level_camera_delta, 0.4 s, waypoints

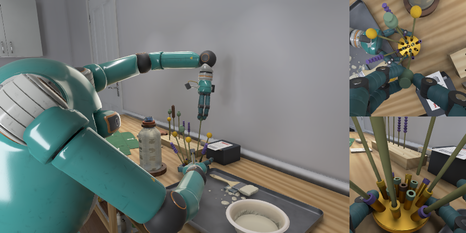R 70 413 963, 6 21 98, 99 -14 -3, 86, tips 0 -51 148, 12 76 146, -12 29 147. L 106 210 1002, -13 98 -15, -8 14 99, 11, tips 0 14 144, 12 -14 146, -12 -14 146. Base. Camera 447, -1 21 98, 100 3 0

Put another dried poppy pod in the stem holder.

R500501500500500500485t500505500i500500500m500487496 L499506502496500502489t500483491i500516494m500512495
